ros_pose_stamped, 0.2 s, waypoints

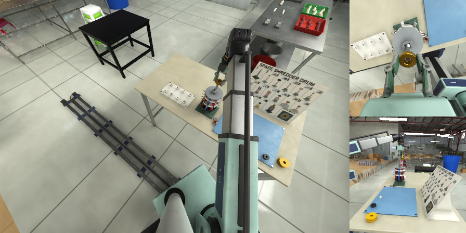R 481 525 292, -3 0 -100, 10 -100 0, 41. Base. Camera -10 226 783, 26 42 -87, 85 -53 0
pose: {position: {x: 0.4814, y: 0.5249, z: 0.2921}, orientation: {x: 0.999, y: 0.049, z: -0.016, w: 0.000}}
gripper: {position: 0.0414}
base: {forward: 0.0000, left: 0.0000, turn_left: 0.000}

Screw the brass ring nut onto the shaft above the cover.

pose: {position: {x: 0.4814, y: 0.5249, z: 0.2653}, orientation: {x: 0.999, y: 0.049, z: -0.016, w: 0.000}}
gripper: {position: 0.0315}
